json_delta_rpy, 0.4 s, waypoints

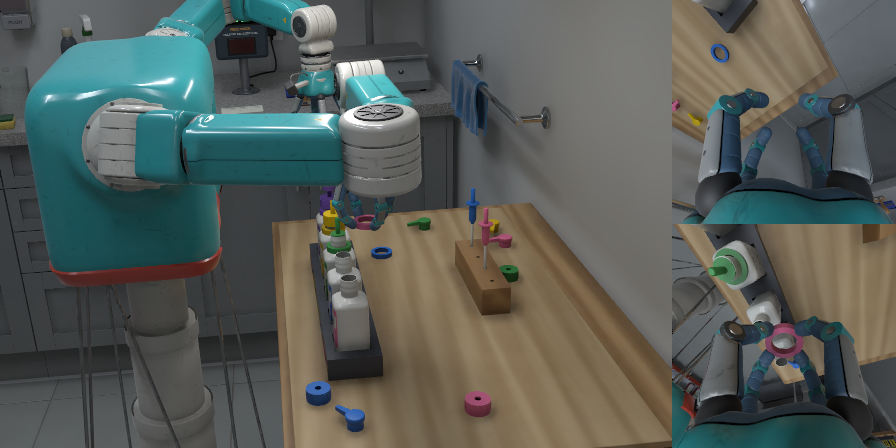R 352 -105 222, 1 0 -100, 36 -93 0, 35, tips 0 -24 122, 24 0 122, 0 25 122, -24 0 122. L 323 342 241, 0 0 -100, -100 -9 0, 47, tips 0 30 123, 31 0 123, 0 -30 123, -30 0 123. Base. Camera 186 -1344 730, 9 92 -38, 99 -11 -5

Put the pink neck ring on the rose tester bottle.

{"right": {"position": {"x": -0.7, "y": -0.8, "z": 0.1}, "grip": 0.16, "thumb": {"thumb_x": 0.0, "thumb_y": 15.7, "thumb_z": -7.5}, "index": {"index_x": -23.0, "index_y": 2.0, "index_z": -11.0}, "middle": {"middle_x": 0.0, "middle_y": -24.1, "middle_z": -11.8}, "ring": {"ring_x": 23.0, "ring_y": 2.0, "ring_z": -11.0}}, "left": {"position": {"x": -0.5, "y": 0.4, "z": 0.2}, "thumb": {"thumb_x": 0.0, "thumb_y": -0.1, "thumb_z": -0.5}, "index": {"index_x": 0.3, "index_y": 0.0, "index_z": -0.2}, "middle": {"middle_x": 0.0, "middle_y": -0.4, "middle_z": -0.1}, "ring": {"ring_x": 0.5, "ring_y": 0.0, "ring_z": -0.6}}, "base": {"forward": 1.7, "left": 9.1, "turn_left": -11.7}}
